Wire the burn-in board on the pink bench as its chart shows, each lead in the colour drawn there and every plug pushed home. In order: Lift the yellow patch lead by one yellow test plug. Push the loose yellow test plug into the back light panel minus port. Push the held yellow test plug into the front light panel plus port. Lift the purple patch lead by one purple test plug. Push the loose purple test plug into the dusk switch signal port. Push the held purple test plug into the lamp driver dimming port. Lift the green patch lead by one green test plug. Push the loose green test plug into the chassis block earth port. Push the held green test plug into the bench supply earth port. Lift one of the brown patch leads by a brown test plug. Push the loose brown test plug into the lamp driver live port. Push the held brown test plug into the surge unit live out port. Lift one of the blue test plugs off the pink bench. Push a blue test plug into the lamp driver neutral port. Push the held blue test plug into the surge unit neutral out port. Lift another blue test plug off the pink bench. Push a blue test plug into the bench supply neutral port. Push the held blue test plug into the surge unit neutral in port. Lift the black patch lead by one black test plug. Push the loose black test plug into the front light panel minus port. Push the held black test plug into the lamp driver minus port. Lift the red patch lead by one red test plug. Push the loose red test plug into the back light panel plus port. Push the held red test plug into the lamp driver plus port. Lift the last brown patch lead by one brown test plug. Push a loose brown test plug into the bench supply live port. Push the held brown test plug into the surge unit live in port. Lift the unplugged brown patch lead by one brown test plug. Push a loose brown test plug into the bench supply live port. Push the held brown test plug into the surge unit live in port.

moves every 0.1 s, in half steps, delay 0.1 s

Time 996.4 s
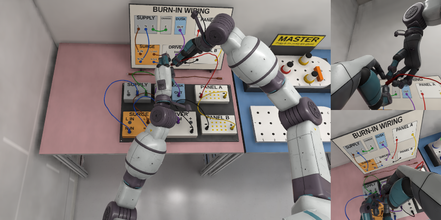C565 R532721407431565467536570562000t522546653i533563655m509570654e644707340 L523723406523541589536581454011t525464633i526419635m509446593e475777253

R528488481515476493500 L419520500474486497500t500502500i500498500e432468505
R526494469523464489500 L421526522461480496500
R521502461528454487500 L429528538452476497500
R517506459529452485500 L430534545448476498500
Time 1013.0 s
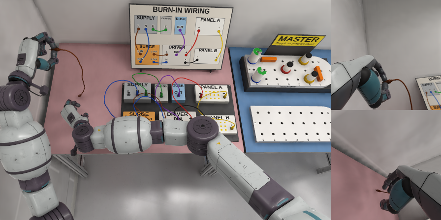C565 R422774371508581559423468555033t521531653i534585655m509585655e552718323 L417689393536565567524563426000t525455633i529430636m509444578e423740249

R474548593510484538500e512536492
R491548586507488528500e506530489
R495548571506490517500e492524482
R496542556505494510500e477514475
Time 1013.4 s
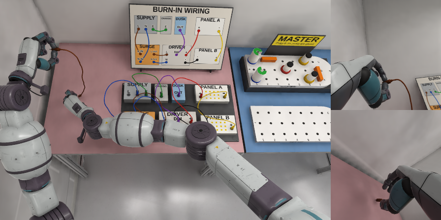C565 R416784389487577562427450547033t521531653i534585655m509585655e552724320 L417689393536565567524563426000t525455633i529430636m509444578e423740249

R496540545e469510469 L499500497
R499534538
R498528529
R499518519
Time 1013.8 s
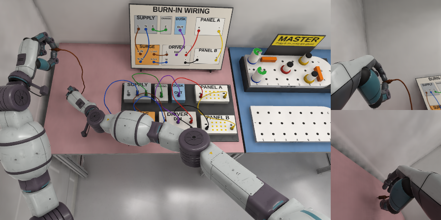C565 R415792398483576563428447545033t521531653i534585655m509585655e546726314 L417689393536565567524563426000t525455633i529430636m509444578e423740249

hold
hold
hold
hold
